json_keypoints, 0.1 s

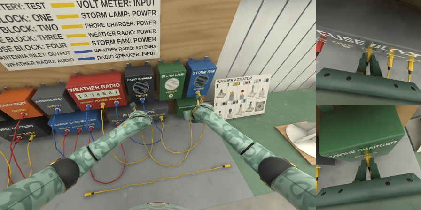R 582 -183 879, 58 10 -81, 17 -98 0, 11. L 531 102 879, 55 11 -83, 18 -98 0, 11. Base. Head 0 47. Camera 116 0 1477, 68 0 -74, 0 -100 0
{"right": {"points": [512.1, -195.5, 975.9, 579.0, -167.9, 878.9, 584.5, -198.9, 879.0]}, "left": {"points": [465.0, 88.8, 978.5, 534.0, 86.1, 879.1, 528.2, 117.0, 879.3]}, "base": [0.0, 0.0, 0.000], "head": [0.000, 0.826]}

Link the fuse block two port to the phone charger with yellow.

{"right": {"points": [511.3, -195.6, 976.3, 577.3, -162.1, 879.3, 584.8, -205.0, 879.4]}, "left": {"points": [463.6, 88.6, 979.2, 533.6, 80.1, 879.8, 525.6, 122.8, 880.0]}}
